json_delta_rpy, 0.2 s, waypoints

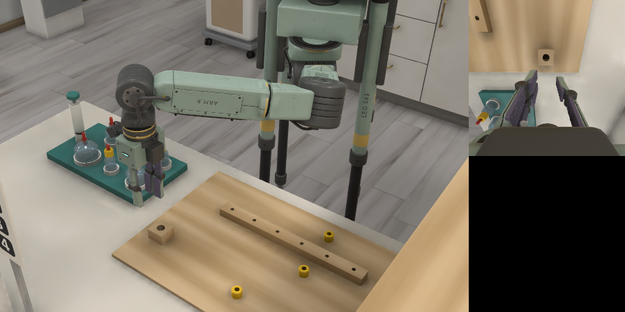R 725 -250 118, 0 -1 -100, 94 -35 0, 35. Camera 1576 190 883, -78 -23 -58, -28 96 0

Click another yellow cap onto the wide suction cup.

{"arm": {"position": {"x": 32.2, "y": 46.1, "z": -9.0}, "rotation": {"roll": 0.2, "pitch": -0.2, "yaw": -0.1}}}
